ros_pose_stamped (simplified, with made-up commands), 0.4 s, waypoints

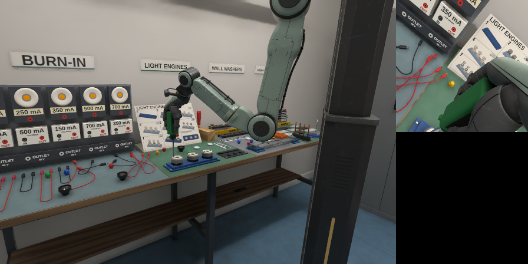R 541 -21 999, -1 -2 -100, 87 -49 0, 36, tips 20 29 148, 31 84 150, 8 85 149, -14 52 68. Base. Camera -24 826 1233, 44 -86 -24, -89 -46 2
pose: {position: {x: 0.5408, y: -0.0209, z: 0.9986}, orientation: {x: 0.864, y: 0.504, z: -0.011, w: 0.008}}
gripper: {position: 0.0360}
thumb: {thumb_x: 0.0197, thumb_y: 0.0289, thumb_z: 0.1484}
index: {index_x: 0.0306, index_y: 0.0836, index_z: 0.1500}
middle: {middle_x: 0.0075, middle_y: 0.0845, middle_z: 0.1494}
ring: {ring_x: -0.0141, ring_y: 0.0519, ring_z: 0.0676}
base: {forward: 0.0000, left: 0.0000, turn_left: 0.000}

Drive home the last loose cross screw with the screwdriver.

pose: {position: {x: 0.5397, y: -0.0205, z: 0.9892}, orientation: {x: 0.864, y: 0.504, z: -0.013, w: 0.007}}
gripper: {position: 0.0210}
thumb: {thumb_x: 0.0202, thumb_y: 0.0557, thumb_z: 0.1405}
index: {index_x: 0.0292, index_y: 0.0702, index_z: 0.1470}
middle: {middle_x: 0.0075, middle_y: 0.0702, middle_z: 0.1441}
